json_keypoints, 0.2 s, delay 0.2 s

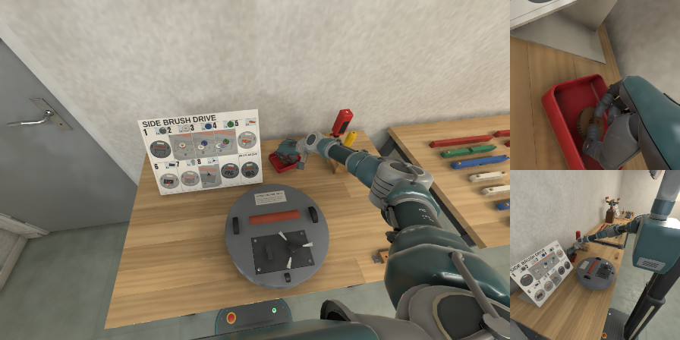R 673 -228 789, 18 -5 -98, 62 78 7, 3, tips 18 33 106, 19 59 108, 6 45 65, -10 42 58, -22 41 53. Base. Camera 127 -15 1490, 58 -8 -81, -14 -99 0
{"arm": {"points": [651.5, -221.6, 906.5, 666.2, -237.4, 787.8, 680.7, -219.1, 789.5], "thumb": [17.5, 33.2, 106.4], "index": [18.6, 58.5, 107.9], "middle": [6.2, 44.8, 65.3], "ring": [-9.9, 42.1, 58.0], "little": [-21.7, 40.9, 52.5]}, "base": [0.0, 0.0, 0.000]}

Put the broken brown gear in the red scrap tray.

{"arm": {"points": [651.1, -220.4, 907.1, 666.8, -235.0, 788.6, 679.6, -219.0, 790.1], "thumb": [17.1, 35.7, 104.8], "index": [19.0, 54.0, 105.9], "middle": [6.2, 44.7, 66.0], "ring": [-10.1, 42.2, 58.1], "little": [-21.5, 40.9, 53.2]}, "base": [-0.3, 0.1, 0.000]}
